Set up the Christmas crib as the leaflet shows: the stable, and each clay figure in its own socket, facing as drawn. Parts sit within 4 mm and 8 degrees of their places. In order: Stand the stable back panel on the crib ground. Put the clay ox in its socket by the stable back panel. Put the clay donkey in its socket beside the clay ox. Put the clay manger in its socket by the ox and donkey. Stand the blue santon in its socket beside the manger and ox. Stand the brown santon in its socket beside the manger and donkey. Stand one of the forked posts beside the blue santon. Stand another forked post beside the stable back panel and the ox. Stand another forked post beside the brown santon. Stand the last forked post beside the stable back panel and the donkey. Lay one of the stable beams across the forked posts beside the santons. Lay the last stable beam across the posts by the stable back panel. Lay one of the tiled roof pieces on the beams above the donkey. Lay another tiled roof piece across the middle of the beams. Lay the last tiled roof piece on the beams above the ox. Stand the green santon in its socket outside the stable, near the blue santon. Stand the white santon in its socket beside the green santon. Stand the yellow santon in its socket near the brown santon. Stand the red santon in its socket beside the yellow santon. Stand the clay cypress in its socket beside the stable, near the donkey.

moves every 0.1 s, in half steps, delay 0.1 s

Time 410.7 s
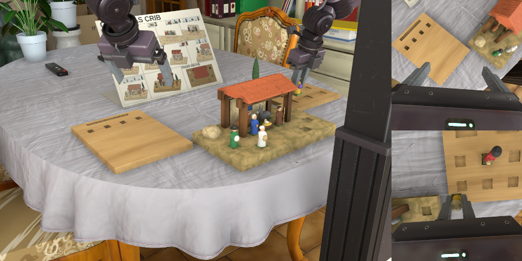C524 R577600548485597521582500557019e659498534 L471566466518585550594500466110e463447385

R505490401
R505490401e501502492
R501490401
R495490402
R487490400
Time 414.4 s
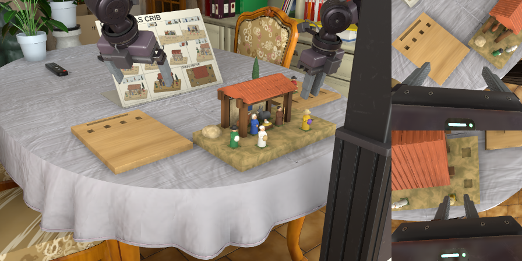C524 R573589503486597521582500557028e650508528 L470566466518585550594500466110e463447385

R529506599
R521508601
R513508600500498502500
R511510599e510478514
R509510601
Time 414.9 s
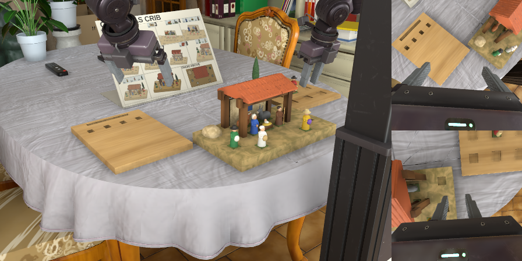C524 R579591531485597521582500557035e664494531 L471566466518585550594500466110e463447385

R506510603
R507510601
R505508598
R505508600
R505510600
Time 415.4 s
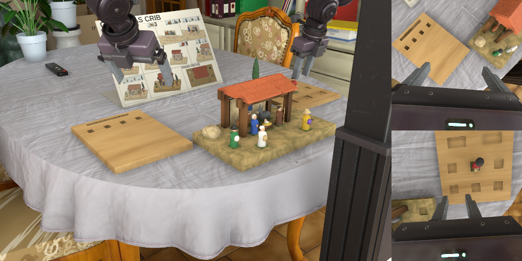C524 R580594559485597521582500557035e662493535 L471566466518585550594500466110e463447385

R505510598
R504510582
R504514558
R503514529
R503506509
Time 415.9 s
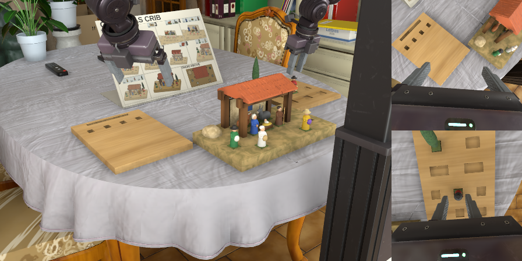C524 R581598581485597521582500557035e656496539 L471566466518585550594500466110e463447385

hold
R502500498
hold
R500510500
R500530500
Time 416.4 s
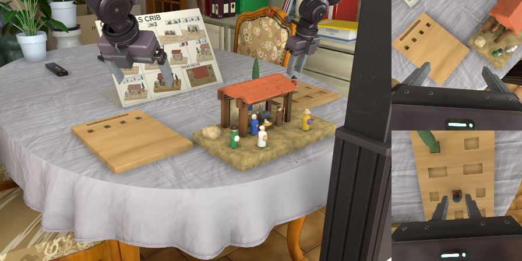C524 R581599582485597521582500557035e655497539 L471566466518585550594500466110e463447385

R502544498
R502544498
R502536498
R502526498e487508502
R502516498
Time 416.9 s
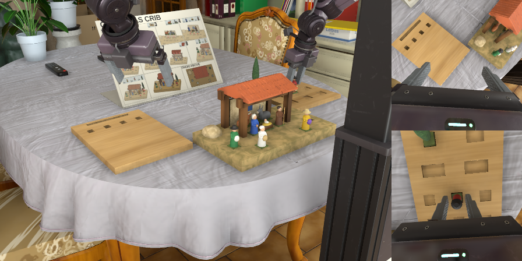C524 R581609582485597521582500557035e651502538 L471566466518585550594500466110e463447385

hold
R500500498
R502500498500500502465
hold
hold
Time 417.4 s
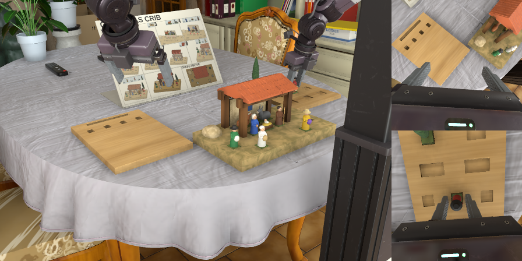C524 R581611582485597521582501557035e650502538 L471566466518585550594500466110e463447385

hold
hold
hold
R500494498
R499476492
R500458480
